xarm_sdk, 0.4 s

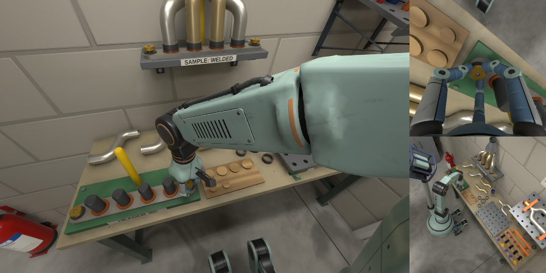R 347 182 806, 0 0 -100, -9 100 0, 22, tips 0 -19 146, 18 6 145, -14 14 145. Base. Head -14 45. Camera 103 190 1259, 69 -18 -70, -25 -97 0
arm.set_servo_cartesian([347.2, 182.1, 805.6, 179.9, 0.0, -174.6])
arm.set_gripper_position(133)
arm.move_thumb(0.0, -18.8, 146.0)
arm.move_index(18.4, 5.7, 145.3)
arm.move_middle(-13.8, 13.5, 145.4)
base.move(0.0, 0.0, 0.0)
head.move(-14.4, 44.6)

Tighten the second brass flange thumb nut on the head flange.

arm.set_servo_cartesian([348.2, 182.8, 806.6, 180.0, 0.0, -180.7])
arm.set_gripper_position(130)
arm.move_thumb(1.0, 11.2, 127.1)
arm.move_index(-21.6, -0.3, 117.3)
arm.move_middle(12.2, -20.5, 116.4)
base.move(0.1, 0.0, 0.0)
